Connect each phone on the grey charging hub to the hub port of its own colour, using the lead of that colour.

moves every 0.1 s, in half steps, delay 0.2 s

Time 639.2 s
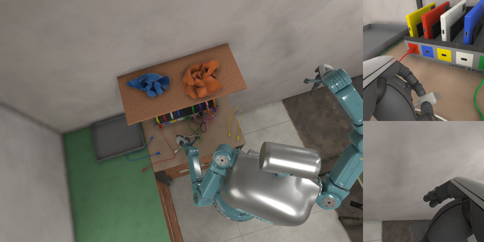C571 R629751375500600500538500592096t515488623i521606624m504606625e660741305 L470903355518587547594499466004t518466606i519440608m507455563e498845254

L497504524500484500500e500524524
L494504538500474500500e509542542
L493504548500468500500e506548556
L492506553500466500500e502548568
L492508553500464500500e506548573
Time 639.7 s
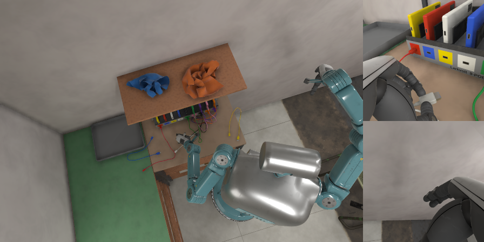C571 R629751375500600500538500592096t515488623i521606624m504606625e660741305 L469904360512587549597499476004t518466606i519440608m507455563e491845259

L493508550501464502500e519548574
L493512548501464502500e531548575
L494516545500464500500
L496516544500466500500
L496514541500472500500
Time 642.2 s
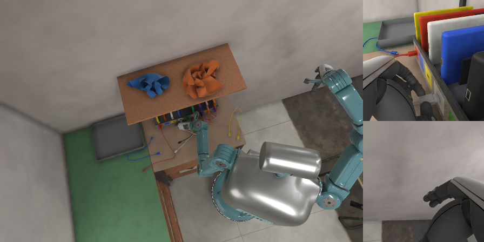C571 R629751375500600500538500592096t515488623i521606624m504606625e660741305 L463909386477580555594503534004t518466606i518440607m507455563e504865296

Lt502487494i502512494m500500501
L499500506t503483491i503515491m500500501
L497500507i503516491
L497498509503500501500t503483490m500500499e493498507
L498498511503496498500i502517490e496500512
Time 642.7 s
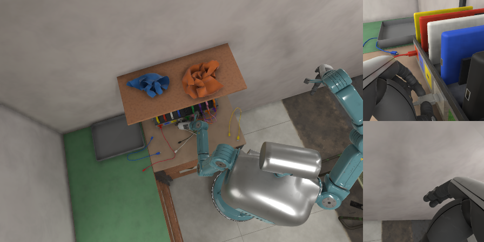C571 R629751375500600500538500592096t515488623i521606624m504606625e660741305 L464909386477581555594503535003t518466606i519440608m507455564e504865296

L501498512503490493500
L499500510501498497500
L496502508497514509500
L494502506498516511500
L497500507501502502500
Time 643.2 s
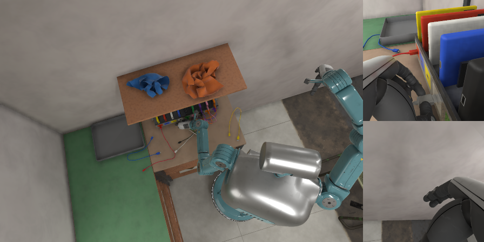C571 R629751375500600500538500592096t515488623i521606624m504606625e660741305 L464908387477580555593501538003t517466606i518440608m507455563e504866297

L498500508501494494500
hold
hold
L497500507502500499500
L496502508505504497500
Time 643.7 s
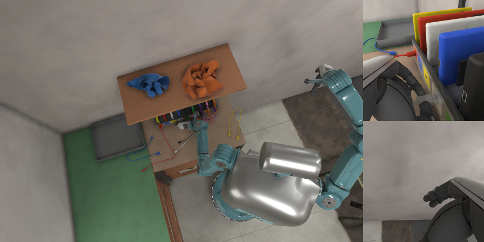C571 R629751375500600500538500592096t515488623i521606624m504606625e660741305 L463908387477580555594503534003t517466606i518440608m507455563e504865297

L496502508507506496500
L498500511505496504500
L501500512499482513500
L501500512498490508500
L498500508501504497500
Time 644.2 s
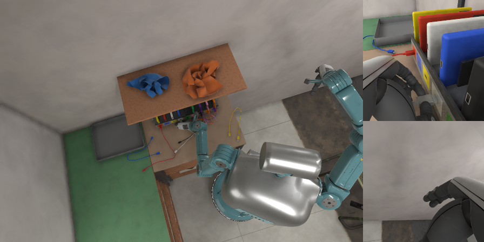C571 R629751375500600500538500592096t515488623i521606624m504606625e660741305 L463908387475578557593503536003t517466605i518440608m507455563e506866297

hold
L498498508501504497500
hold
hold
hold
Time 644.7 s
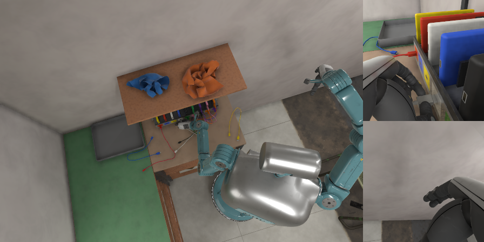C571 R629751375500600500538500592096t515488623i521606624m504606625e660741305 L463908387475578557593503536003t517466605i518440608m507455563e505866297

L499500510505494497500e499500513
L499500513507488496500e494500516
L498500511502502503500e483496504
L495500511499518513500e476492490
L495500511500512507500
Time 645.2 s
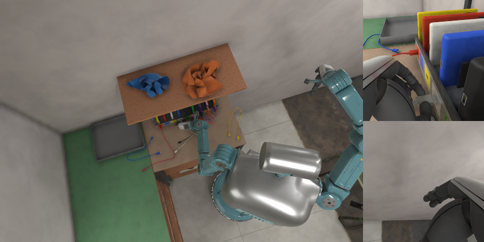C571 R629751375500600500538500592096t515488623i521606624m504606625e660741305 L463909387474577557591501541003t517466605i518439608m507455563e504866297

L498498511502496496500
hold
hold
Lt505483492
hold
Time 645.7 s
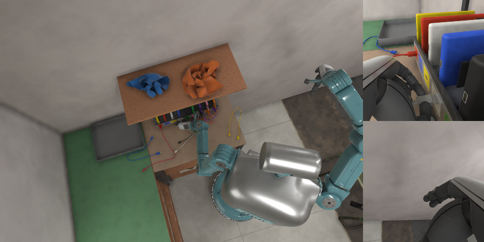C571 R629751375500600500538500592096t515488623i521606624m504606625e660741305 L463909387474577558593503537003t517466605i518439608m507455563e503865297

hold
L498500508t503491496i502509495
L499502506t500500499i500501500
L499502503t500501500i500499500
L501502502t500502500i500498500
L502502496496502498500t500503501i500498500
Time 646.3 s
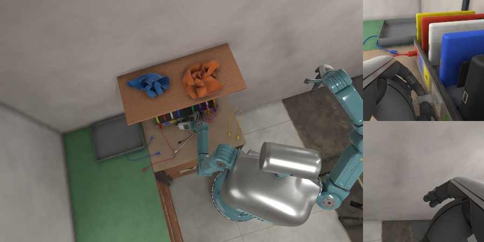C571 R629751375500600500538500592096t515488623i521606624m504606625e660741305 L463909387474577559593503537003t517466605i518440608m507455563e503865296

L504504488489504495500
L505504482487506494500i500499500
L507502481487506494500
L505502482488506493500t500500499
L503502483489504495500t501498501i500503500m500501512
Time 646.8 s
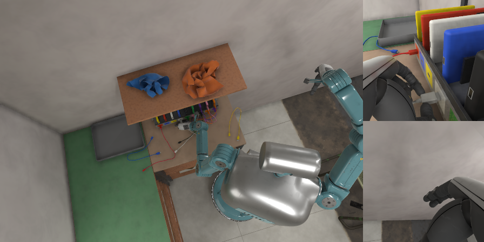C571 R629751375500600500538500592096t515488623i521606624m504606625e660741305 L464909385478581555594502534007t517468606i518437608m507455563e502865295

L502502492493502497500t501496501i500505500
Lt501496501i501505500
L498500501i501506500
L498500504t500498500i501506500
Li500505500
